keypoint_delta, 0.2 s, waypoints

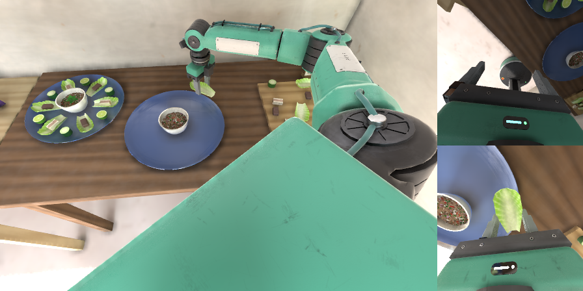R -63 546 618, -1 100 0, 57 0 82, 49. L -512 293 223, 0 100 0, 76 0 64, 110. Head -40 58. Camera 643, 0 85 53, 100 0 0

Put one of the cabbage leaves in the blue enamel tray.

R371502481490500514509501484 L500500499499499502501499500
